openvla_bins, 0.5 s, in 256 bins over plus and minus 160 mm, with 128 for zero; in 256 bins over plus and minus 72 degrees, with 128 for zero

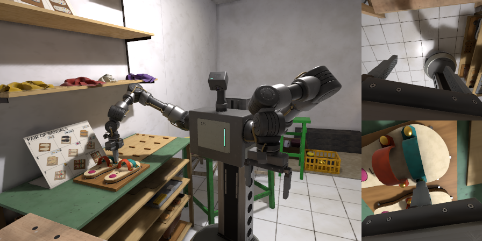R -386 233 1344, 5 98 21, 43 -21 88, 0. L 270 213 713, 4 98 22, -72 -12 68, 110. Base. Camera 568, -5 -97 -22

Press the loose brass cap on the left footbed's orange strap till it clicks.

123 112 124 128 128 130 12 128 128 128 128 128 128 255 128 128 128
